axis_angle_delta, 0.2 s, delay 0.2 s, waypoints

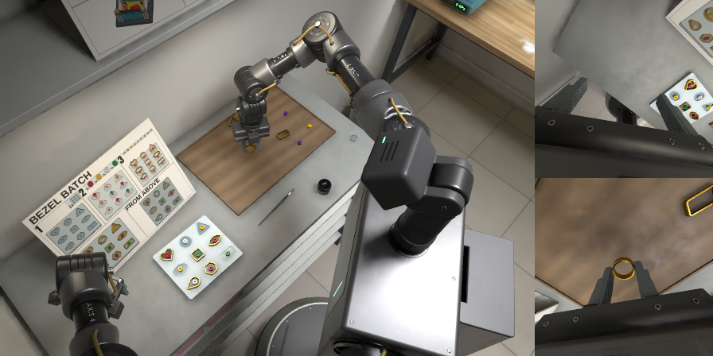R 457 -451 69, 1 0 -100, -86 -50 -1, 34. L 601 193 191, 0 0 -100, 0 -100 0, 110. Base. Camera 223 358 1267, 11 -51 -86, -96 -27 4

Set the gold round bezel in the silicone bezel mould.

right position: 1.9 6.8 0.0; rotation: -0.02 0.87 -0.49 0.6; gripper: 3.0
left position: 0.1 0.1 -0.1
base: 0.0 0.0 0.0
